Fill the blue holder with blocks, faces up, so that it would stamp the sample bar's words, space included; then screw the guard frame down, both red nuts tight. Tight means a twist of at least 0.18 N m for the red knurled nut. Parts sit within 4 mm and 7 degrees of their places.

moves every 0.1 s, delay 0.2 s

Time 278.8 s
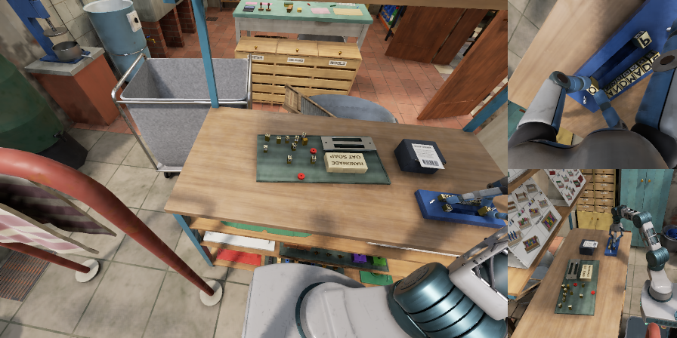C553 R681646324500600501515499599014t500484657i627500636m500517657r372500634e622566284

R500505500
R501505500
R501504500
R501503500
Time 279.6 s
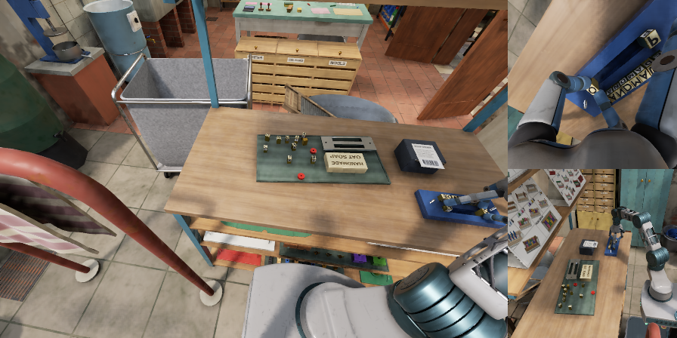C553 R682650324500600501515499599014t500484657i627500636m500517657r372500634e623568285

R500499500t500500501
R500494500t500500499m500501500
R500488500t500498499m500502500
R500481500t500496499m500504499
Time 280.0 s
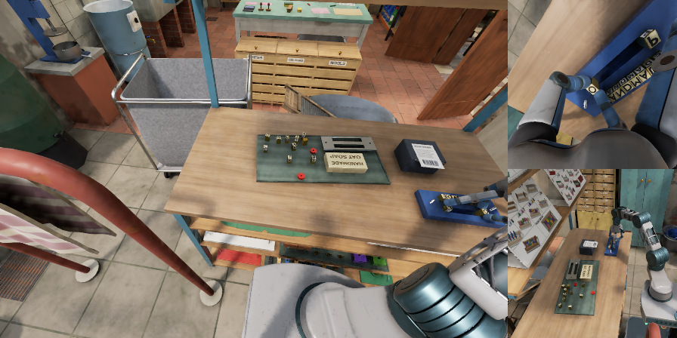C553 R682650324500600501515499599016t500483658i627500636m500517658r372500634e623568285

R496477501
R481479509500499500500i499500501r502500502
R464484519500498500500i498500502m500501500r503500503
R450490527500497500500
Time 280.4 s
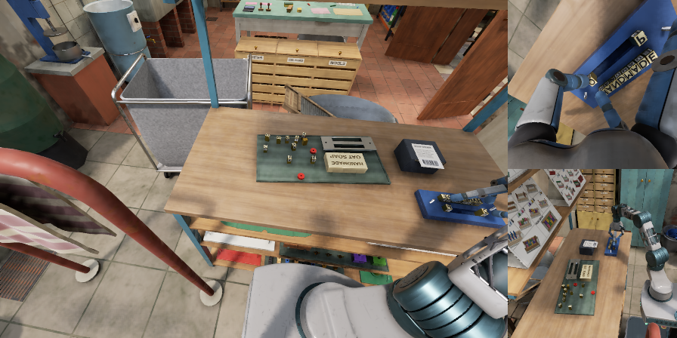C553 R680642325500600501515499599023t500479657i627500636m500521657r372500635e622566284

R444496530500497500500
R441499531500497501500r501500501e472487504
R440500532500496501500r501500501e475491505
R441500531500495501500e476492507
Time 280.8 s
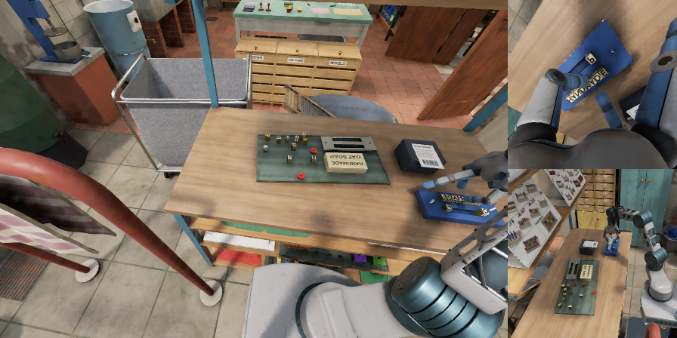C553 R659638336501600502511498599024t500479657i625500637m500522657r375500637e610558285

R441500531500495501500e477494510
R441500532500495501500e479495512
R441500532500495500500e480497514
R441500531500495500500
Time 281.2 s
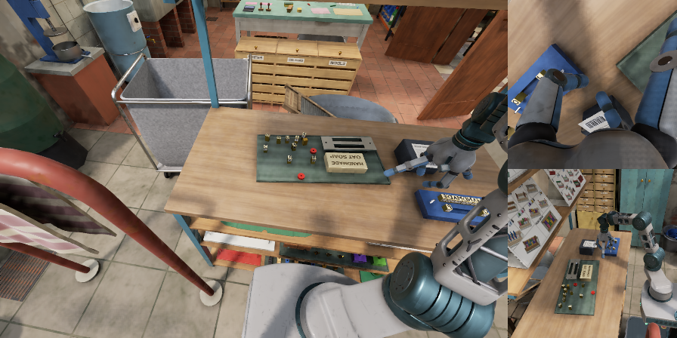C553 R634638350501600502504498600024t500479657i625500638m500522657r376500638e599554288

R441501531500495501500
R442500532500495501500
R442500531500495500500
R441500531500495500500
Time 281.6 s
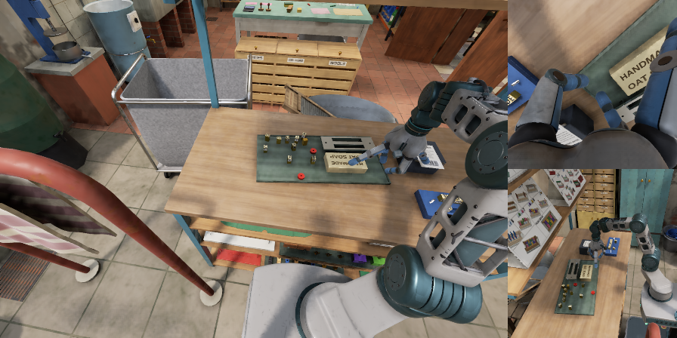C553 R608639363501600501497499600024t500479657i625500638m500522657r376500638e590553294

R441500531500495501500
R442501532500495501500
R442500532500495500500
R441500531500495500500
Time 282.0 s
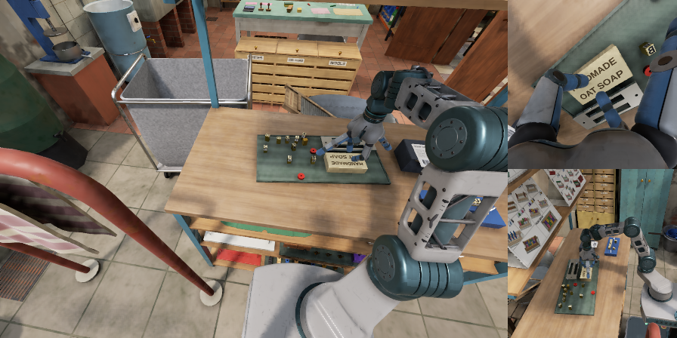C553 R583639377500600501490499599024t500479657i625500638m500522657r376500638e580554305

R441500531501496500500e474512529
R443501531501496500500
R447502528
R456508524500498501500
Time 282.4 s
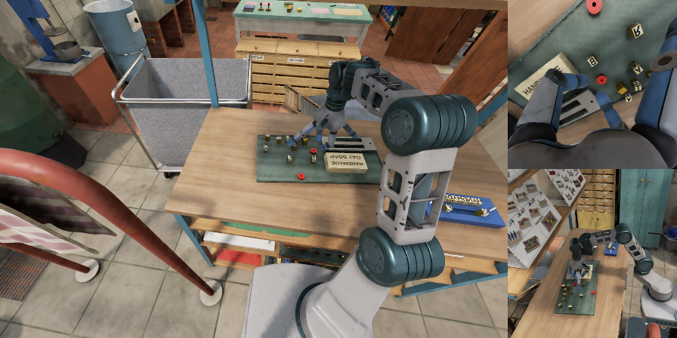C553 R558639390501600501484499599024t500479657i625500638m500522657r376500638e569558318

R468514517501498501500
R483517509
R494515504501499500500
R500510501
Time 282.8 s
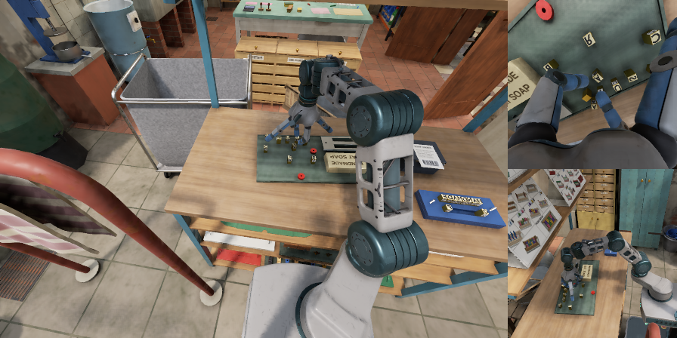C553 R541643399500600501480499598024t500479657i625500638m500522657r376500638e558564329

hold
hold
hold
R498502500
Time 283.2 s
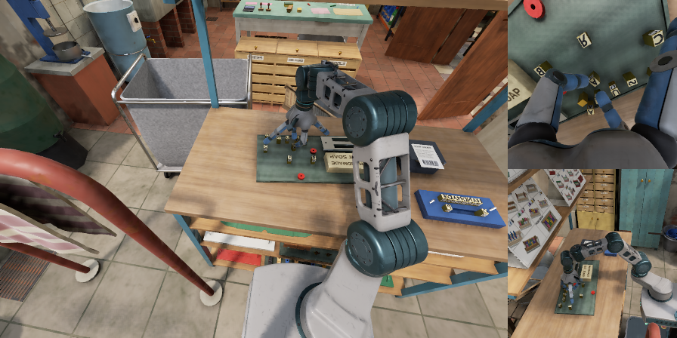C553 R540646400500600501480499598024t500479657i625500638m500522657r376500638e557565331

R497504501
R498509501
R500513501
R500512500
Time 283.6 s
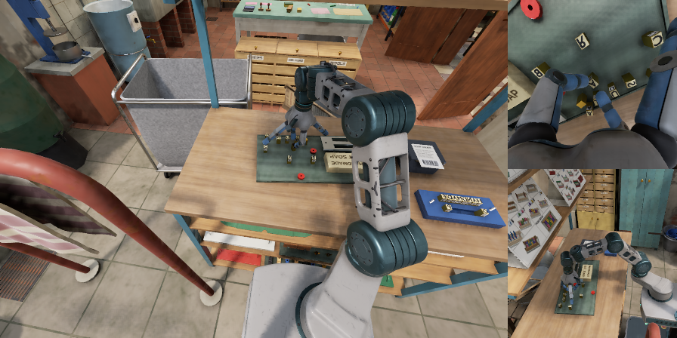C553 R540648400500600501480499598024t500479657i625500638m500522657r376500638e557565331

R500508500
hold
hold
R500500500
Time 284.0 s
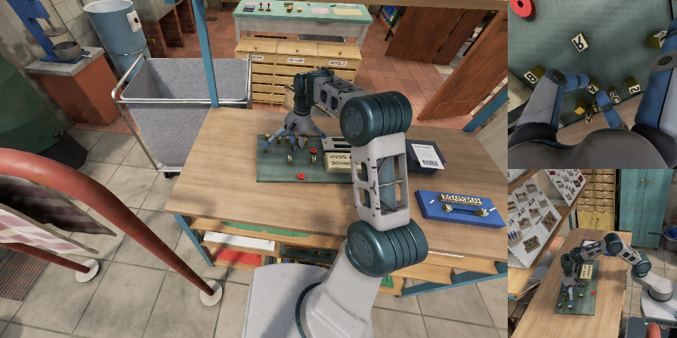C553 R540652400500600501480499598024t500479657i625500638m500522657r376500638e557567332

hold
Rt500505500i502500497m500494500r497500497
hold
Ri501500498
Rt500502500m500497500
Rt500503500m500496499
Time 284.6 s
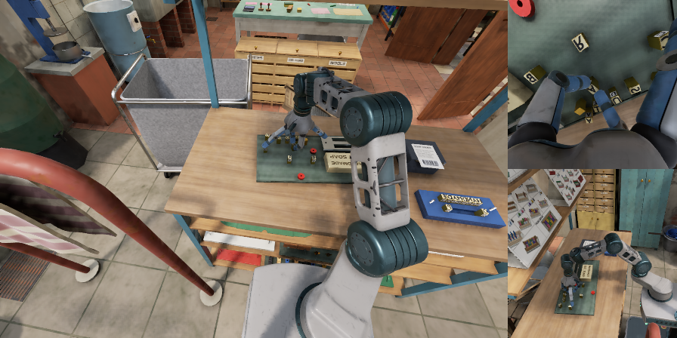C553 R540652400500600501480499598016t500483657i624500637m500518658r374500636e557567332

Rt500504500m500494499
Rt500505499m500493498
Rm500492497
Rt500505497m500491495
Rt500505496
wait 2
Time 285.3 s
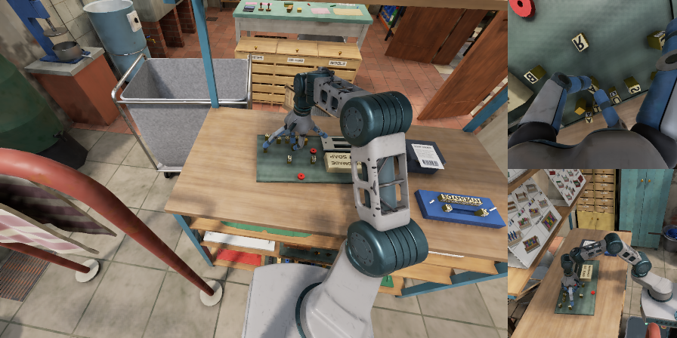C553 R540652400500600501480499598014t500484658i622500639m500517658r373500635e557567332

hold
R500489500
R500476500
R503466498
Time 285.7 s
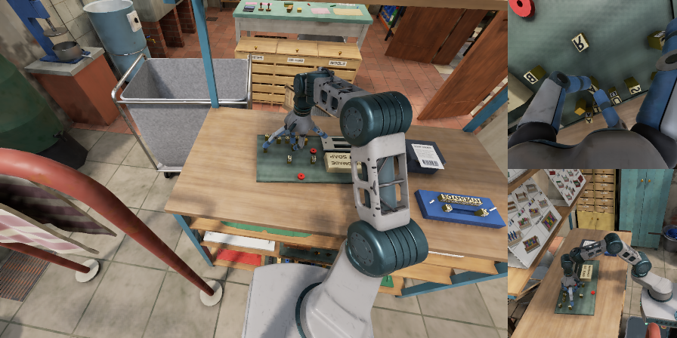C553 R540652400500600501480499598014t500484657i622500639m500516658r373500635e557567332

R508463495499501500500
R520472489499502500500
R533486482500502500500
R546495474500503500500
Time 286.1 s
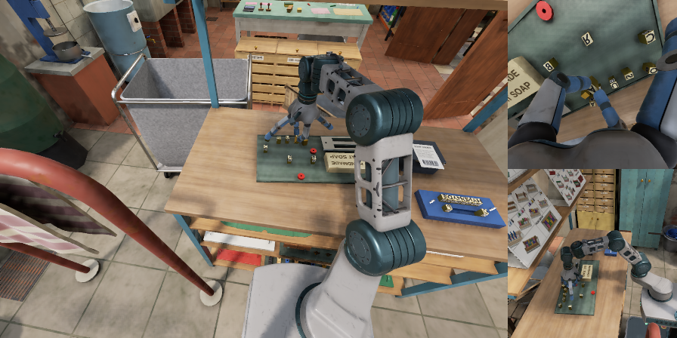C553 R542638399500600501481499598014t500484657i622500639m500516658r373500635e558563329

R555498470500503500500
R558500468500504500500e532491468
R558501468499505500500e531494469
R558500468499505500500
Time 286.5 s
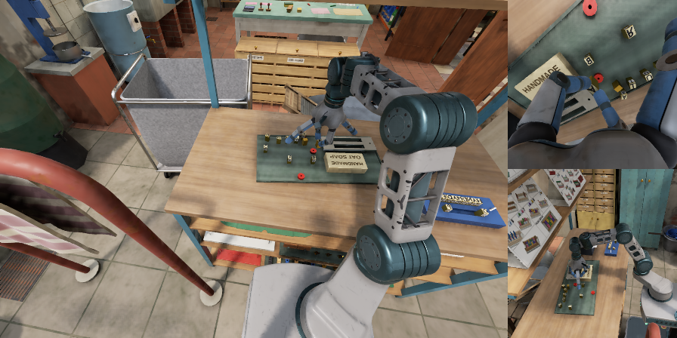C553 R562636387500600502485498599014t500484657i622500639m500516658r373500635e568557318

R558500468499505500500
R558500468500505500500
R558500468500505500500
R558500468499505500500
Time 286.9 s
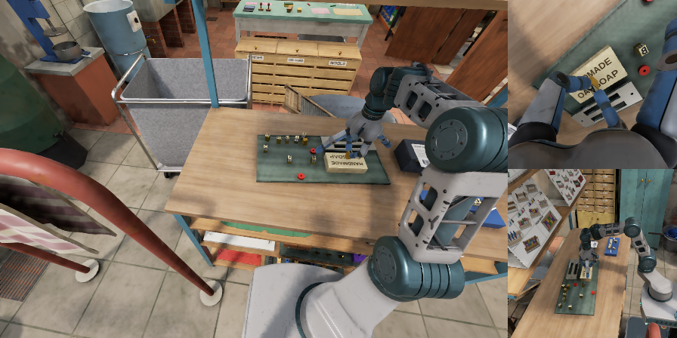C553 R587636374500600501492499600014t500484657i622500639m500516658r373500635e580554304

R558501469499505500500
R558501469500506500500
R558500468500506499500
R558500468500505499500
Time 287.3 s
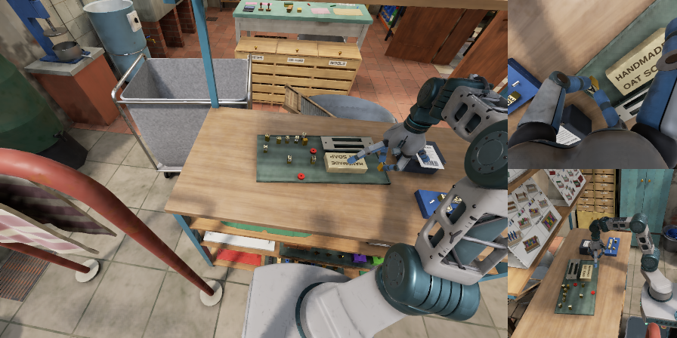C553 R612637360500600501500499600014t500484657i622500639m500516658r373500635e589553294

R557501468499505500500
R558501468499505500500e524507488
R558500468500505499500
R558500468500505499500
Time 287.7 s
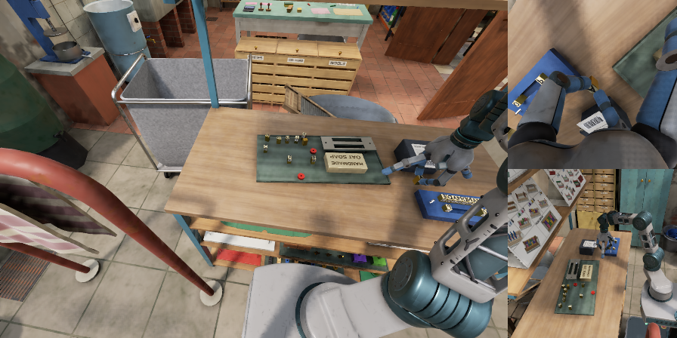C553 R637637346500600501507499600014t500484657i622500639m500516658r373500635e597554288

R557500470500504499500
R554501471500503500500
R549503473500503499500
R538510480500502499500
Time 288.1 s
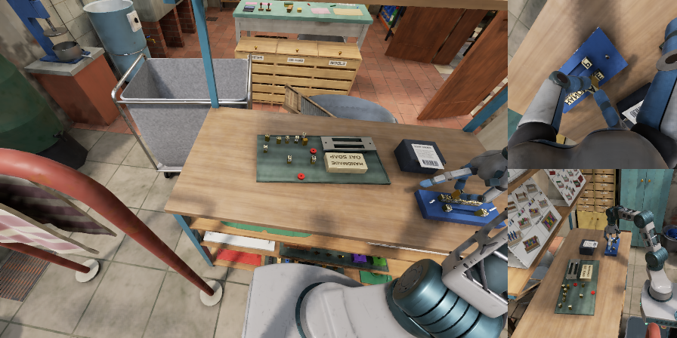C553 R662637333500600501513499599014t500484657i622500639m500516658r373500635e609558284

R525518488
R513520494
R505517498
R501509500
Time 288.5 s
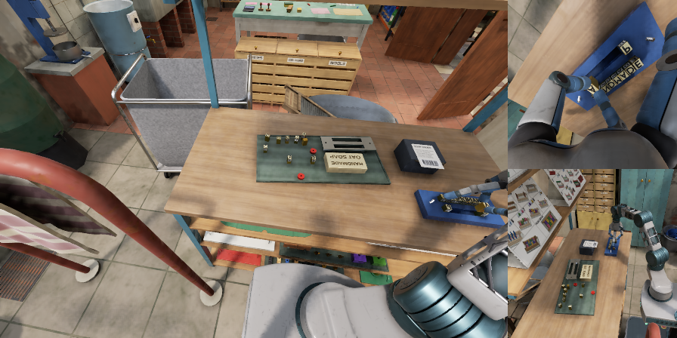C553 R677643325500600501515499599014t500484657i622500639m500516658r373500635e618563283

R500503501
hold
hold
hold
hold
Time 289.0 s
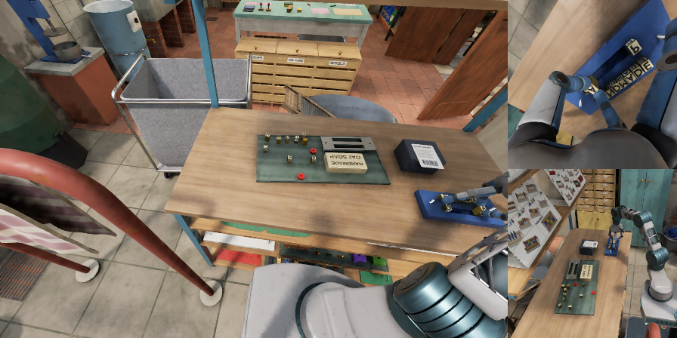C553 R677646325500600501515499599014t500484657i622500639m500516658r373500635e620564284

R501500500
R502501500
R501503501
R500505501
R500505500
R501504499
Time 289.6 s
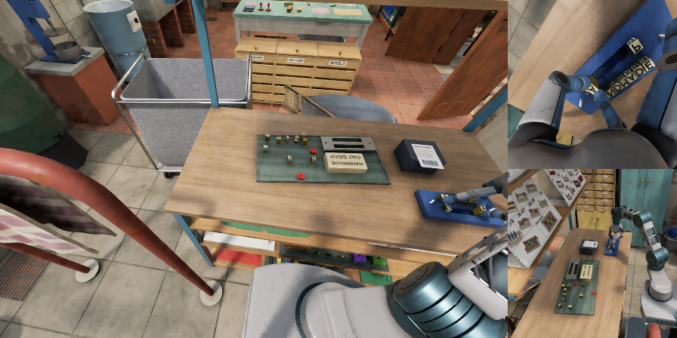C553 R678647325500600501516499599014t500484657i622500639m500516658r373500635e620565284

R501505499
R501506500
hold
R500501500
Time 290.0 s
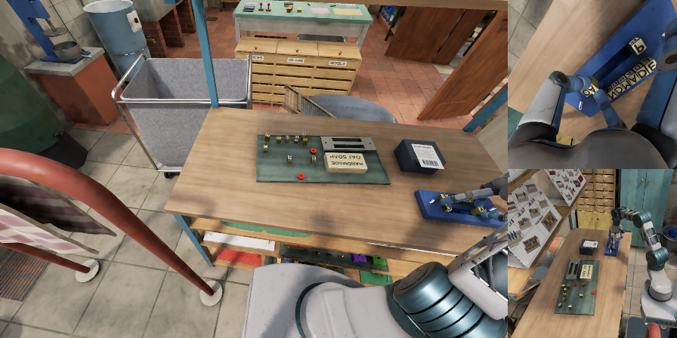C553 R678649325500600501515499599014t500484657i622500639m500516658r373500635e621565284

hold
hold
Rt500500501i503500498m500499500
R500499500t500500501i501500500m500499500
